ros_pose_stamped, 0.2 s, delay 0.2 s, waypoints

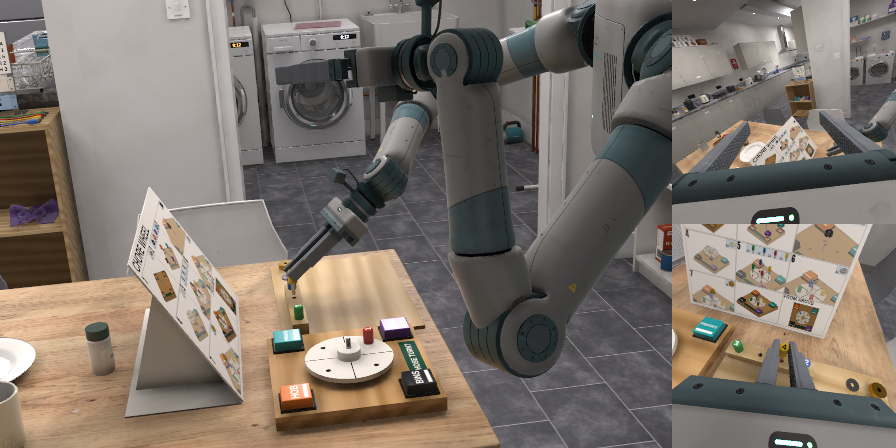R 684 -145 93, 74 26 -63, 33 -94 0, 16. L 573 205 539, 70 -70 -14, -71 -70 -11, 128. Base. Camera 484 1402 738, 7 -94 -33, -100 -5 -6
right_pose: {position: {x: 0.6835, y: -0.1450, z: 0.0930}, orientation: {x: -0.889, y: -0.150, z: -0.427, w: 0.074}}
right_gripper: {position: 0.0162}
left_pose: {position: {x: 0.5726, y: 0.2054, z: 0.5392}, orientation: {x: 0.683, y: -0.325, z: 0.618, w: 0.216}}
left_gripper: {position: 0.1280}
base: {forward: 0.0000, left: 0.0000, turn_left: 0.000}

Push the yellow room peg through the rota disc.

right_pose: {position: {x: 0.6597, y: -0.0661, z: 0.1330}, orientation: {x: -0.889, y: -0.151, z: -0.427, w: 0.074}}
right_gripper: {position: 0.0002}
left_pose: {position: {x: 0.5726, y: 0.2059, z: 0.5390}, orientation: {x: 0.683, y: -0.325, z: 0.618, w: 0.216}}
base: {forward: 0.0002, left: -0.0001, turn_left: 0.000}
